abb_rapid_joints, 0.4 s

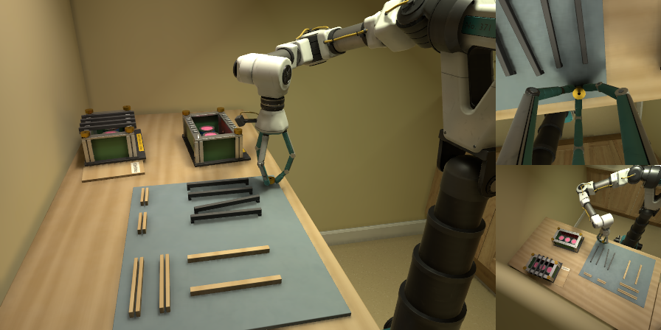R joints 35 70 -46 120 -109 90 -3, 365 -290 32, 0 0 -100, -69 -72 0, 21, tips 0 -15 199, 15 8 199, -16 10 199. Torso joints 421. Base. Camera 683 558 521, -26 -86 -44, -96 28 1
MoveAbsJ [34.8,69.9,-45.7,120.1,-109.2,90.0,-3.0], vmax, fine, tool0;
g_MoveTo 20.7;
Set_thumb [0.0,-14.7,198.8];
Set_index [14.5,8.4,199.2];
Set_middle [-16.0,9.7,199.1];
Set_torso [420.7];
Set_base [0.0,0.0,0.0];

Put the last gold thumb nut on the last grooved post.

MoveAbsJ [42.8,73.1,-42.8,111.9,-101.5,95.3,-45.0], vmax, fine, tool0;
g_MoveTo 5.6;
Set_thumb [0.0,-8.0,197.0];
Set_index [4.4,2.9,195.9];
Set_middle [-5.4,3.3,195.4];
